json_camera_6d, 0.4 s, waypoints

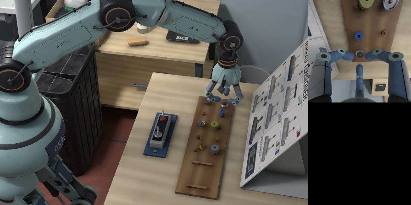R 234 -10 1699, 4 75 66, -69 -46 56, 31, tips 0 -24 132, 20 12 133, -20 12 132. Base. Camera 1182, -4 -74 -67
{"arm": {"position": [0.234, -0.010, 1.699], "rotation": [-0.727, 0.476, -0.496, -0.686, -0.459, 0.565], "gripper": 0.031, "thumb": [0.000, -0.024, 0.132], "index": [0.020, 0.012, 0.133], "middle": [-0.020, 0.012, 0.132]}, "base": [0.000, 0.000, 0.000]}

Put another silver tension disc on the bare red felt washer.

{"arm": {"position": [0.234, 0.009, 1.718], "rotation": [-0.726, 0.481, -0.491, -0.686, -0.463, 0.562], "gripper": 0.031, "thumb": [0.000, -0.025, 0.132], "index": [0.021, 0.011, 0.132], "middle": [-0.021, 0.011, 0.132]}, "base": [0.000, 0.000, 0.000]}
